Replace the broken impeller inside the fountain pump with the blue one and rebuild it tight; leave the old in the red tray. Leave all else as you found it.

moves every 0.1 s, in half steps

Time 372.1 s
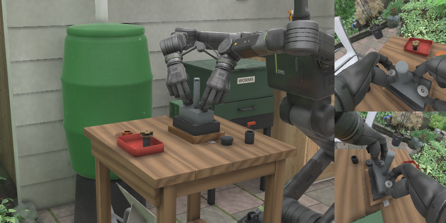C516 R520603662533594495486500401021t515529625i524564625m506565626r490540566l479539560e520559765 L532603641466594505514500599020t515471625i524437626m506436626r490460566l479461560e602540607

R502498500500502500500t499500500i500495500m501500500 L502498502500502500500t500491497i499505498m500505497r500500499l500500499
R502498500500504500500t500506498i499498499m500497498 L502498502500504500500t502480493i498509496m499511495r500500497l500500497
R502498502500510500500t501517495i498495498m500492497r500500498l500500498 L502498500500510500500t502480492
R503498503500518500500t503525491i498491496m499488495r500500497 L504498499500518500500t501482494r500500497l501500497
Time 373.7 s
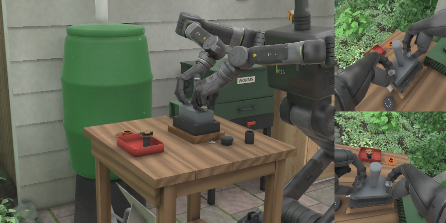C516 R520603662501594465400499495016t512532624i524561624m506564625r490542556l478541552e522543756 L532603641499594534600499505016t518469624i523438625m506437625r490458557l478459551e626547588

R503498503500566500500t508525490i498490497m500485493r500502499l500501499 L496496501502566500500
R502500502500560500500e511496428 L498496502502560502500
R502502502502546498500 L498496502502548502500
R500502502502536498500t510526489i498494498 L498496502502536500500
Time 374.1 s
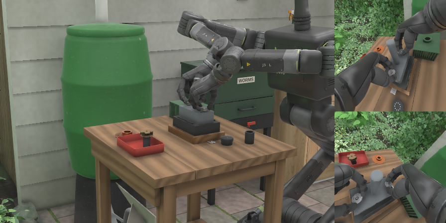C516 R520602662488594467405499531014t511532623i524558624m506564625r490543556l478542551e524542743 L532603641510594533595500469016t519469624i523438625m506438625r490457556l478459551e623555589

R500502502502522498500 L498496502500520500500
Rt512526490i498495498 L501496504t493475490i499513496
L501496504500502500500
hold
Rt514526489
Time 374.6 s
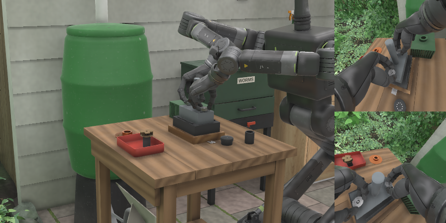C516 R520602662486594468407498537014t510532623i524558623m506564625r490543556l478542551e525542740 L532603641512594532593500463016t519469624i524438625m506438625r490457556l478459551e621557589

Lt492474490i498512496
hold
L501494504
L499494506
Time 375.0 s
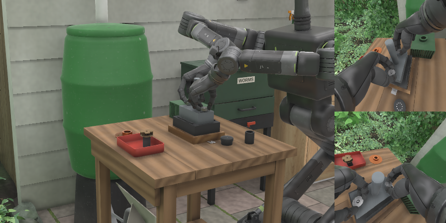C516 R521602662486594468407498537014t513532623i524559624m506564625r490543556l478542551e525542740 L532603641512594532593500464016t518469624i524438625m505438625r490457556l478459551e621557589

Rt512526490i498493498m499484492 Lt492474489
hold
hold
R500498502500500500500
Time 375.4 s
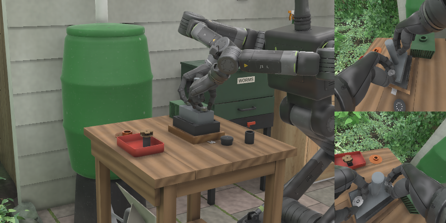C516 R521602662486594468407499537013t516533623i524559624m506564626r490543556l478542551e525542740 L532603641512594532593500464016t517469624i524439625m505438625r490457556l478459551e621557589

Rt507520493i498494498m500485493
R500500502t498516493i498494497m500488495r500500501 Lt492474489i498510496
Rt498517493i498493497
Rt499519492m500488494
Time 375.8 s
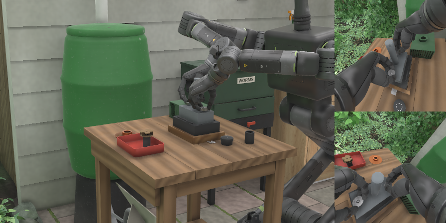C516 R520602663486594468407498537009t519537622i523559624m506564625r490543556l478542551e525542740 L532603642513594532593500464016t517469624i523439625m505438625r490457556l478459551e621557589

R500498502500500500500
hold
hold
Lt491474489
R500498502
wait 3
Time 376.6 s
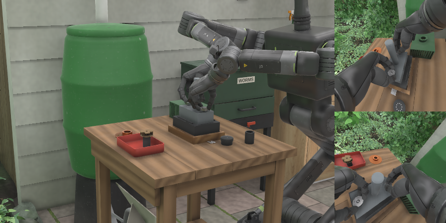C516 R520602663486594468407499537009t519537623i523559624m506564625r490543556l478542551e525542741 L532603642513594532593500464016t516469624i523439625m505438625r490457556l478459551e621557589

hold
R500502500500500500500t499516493i499494498m500489495l501499501 Lt494486496i499505499m501506498
R498504500500500498500t497501499i500504500m500499498r500498503 Lt501500500i500501500m500501500
R498506498500498498500t496484502i501516502m500511500r500496505l501497505 L500496500500500500500t500501500i500499500m500499500
R498502500t496478502i501520501m500515500r500499505l501498507 L502494500t500501500i500498500m500498500
R502490502t497475502i501516501m500514501r500500503l500499506 L502484500t499501500i500497500m500498500
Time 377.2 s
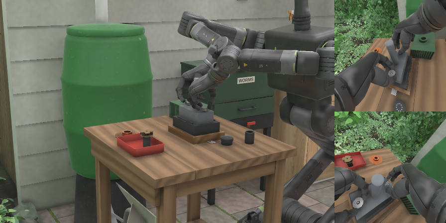C516 R520602662487594467407500537028t517530623i524573626m506573625r490540561l479539556e525542741 L532602642512594532593500464020t517472625i523438625m505436625r490457556l478459551e621557589

R505472503502498500500t497477501i500506500m500506500r500500502 L504470501498502500500t499502500i500497500m500497500
R504448507504486501500t499494500r500500502l500500502 L512460499496498501500t499508499i500491500m500492499r500502503l500500502
R504440518509472502500t500502500r500500502 L528462496494494501500t499511500i500488501m500489500r500503504l500501503
R503450532511464504500r500500502 L557478490488486501500i500490500m501491500r500502506l501502506
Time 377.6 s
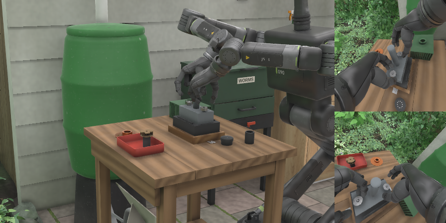C516 R520595664489595470404498528052t515512624i524579625m506579625r490541564l479539559e525538745 L534596641511595531594500465036t516479624i523428625m505428625r490459559l478459553e623553589

R503470542511462504500r500500502e498482568 L580500483484478501500i500495500r500500504
R504490546511462502500e497492570 L590518481480474502500r500500502l500500503e589472475
R504498546511462502500t500501500e497498570 L588528479478472503500r500500502l500500502e584476480
R503502542509462502500 L584532482478470503500r500500502l500500502e571482489
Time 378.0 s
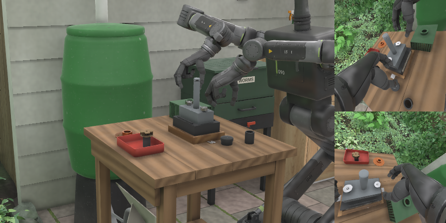C516 R521591671494596474400495505050t515514624i524579625m506579625r490541566l479539560e525536758 L548598637506597521598498479045t515483625i524424625m506423625r490459563l478460557e640548584

R502508540509462504500 L583538484478470503500r500500502
R502510540511462504500 L581544485478472503500r500500502
R502510538511464502500 L574546484480474502500
R502510538511464502500 L557546488484480501500
